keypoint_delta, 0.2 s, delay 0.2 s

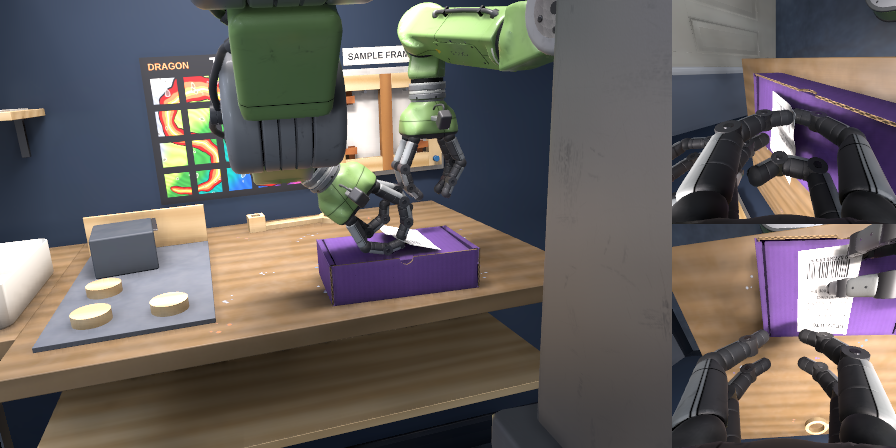R 149 183 869, 0 100 0, -98 0 -18, 32, tips 19 -24 147, 18 24 147, -18 24 147, -18 -25 146. L 87 230 769, 71 67 20, -65 74 -18, 0, tips 18 14 141, 18 2 135, -18 -25 146, -18 -22 97. Base. Camera 320, -2 26 97, 100 6 0

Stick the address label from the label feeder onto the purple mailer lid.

R443539476503501501494500499t500500500i500500500m500500500r500500500 L499500500t500496498i500504498m500500500r500500500 B500500500
